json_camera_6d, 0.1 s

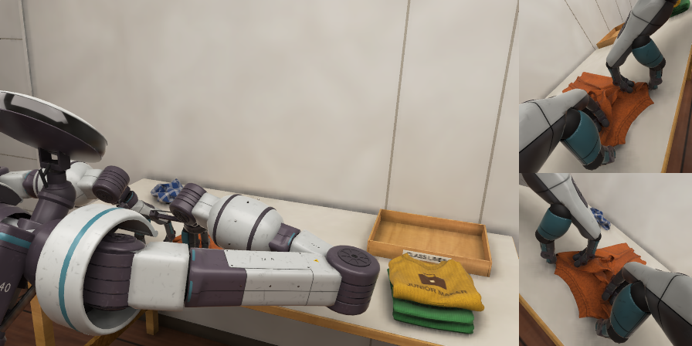R -187 259 1378, -2 96 28, 13 -27 95, 40, tips 21 28 153, 30 88 155, 6 88 154. L -321 234 1447, -3 96 29, -82 14 -55, 40, tips 21 -28 153, 30 -88 155, 5 -88 154. Base. Camera 1487, 3 -95 -30
{"right": {"position": [-0.187, 0.259, 1.378], "rotation": [-0.991, -0.055, 0.122, 0.132, -0.274, 0.953], "gripper": 0.040, "thumb": [0.021, 0.028, 0.153], "index": [0.030, 0.088, 0.155], "middle": [0.006, 0.088, 0.154]}, "left": {"position": [-0.321, 0.234, 1.447], "rotation": [0.567, 0.254, -0.784, -0.823, 0.140, -0.550], "gripper": 0.040, "thumb": [0.021, -0.028, 0.153], "index": [0.030, -0.088, 0.155], "middle": [0.005, -0.088, 0.154]}, "base": [0.000, 0.000, 0.000]}

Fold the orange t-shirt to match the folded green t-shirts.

{"right": {"position": [-0.187, 0.261, 1.380], "rotation": [-0.991, -0.055, 0.122, 0.132, -0.274, 0.953], "gripper": 0.040, "thumb": [0.021, 0.028, 0.153], "index": [0.030, 0.088, 0.155], "middle": [0.006, 0.088, 0.154]}, "left": {"position": [-0.321, 0.236, 1.448], "rotation": [0.567, 0.254, -0.784, -0.824, 0.140, -0.550], "gripper": 0.041, "thumb": [0.021, -0.027, 0.153], "index": [0.030, -0.089, 0.154], "middle": [0.005, -0.089, 0.154]}, "base": [0.000, 0.000, 0.000]}
